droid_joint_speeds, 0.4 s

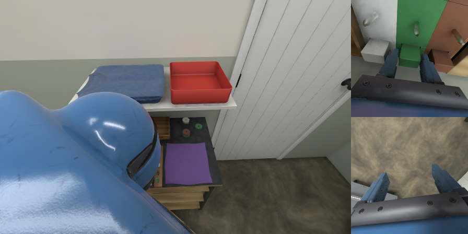R joints 22 19 83 0 -103 -22, 516 -396 -7, 0 0 -100, 0 100 0, 94. L joints 76 33 71 6 -88 -22, 248 797 53, 17 24 -96, -81 59 0, 48. Torso joints 589. Head 52 46. Camera 80 63 776, 43 55 -72, 78 -62 0

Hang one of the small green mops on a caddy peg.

[0.00, 0.00, 0.00, 0.00, 0.00, 0.00, 0.00, 0.01, -0.01, 0.12, 0.00, -0.11, 0.01, 0.50, 0.000, 0.00, 0.00]
